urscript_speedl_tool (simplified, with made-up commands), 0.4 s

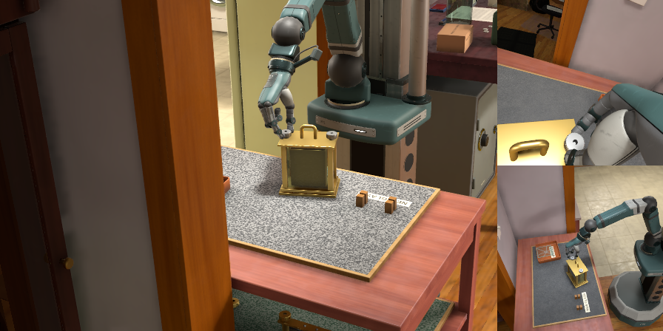R 46 737 1718, 28 94 -20, -76 9 -64, 8, tips 10 29 124, 17 62 126, 6 44 69. Base. Camera 897, -2 43 90, 100 5 0

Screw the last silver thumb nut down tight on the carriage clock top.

speedl(in_tool([-0.008, -0.002, 0.002, -0.38, 1.04, 0.63]), a=5)
rq_move(255)
set_thumb([0.003, 0.002, -0.001])
set_index([0.000, 0.000, 0.000])
set_middle([0.000, 0.000, -0.009])
set_base([0.000, 0.000, 0.000])
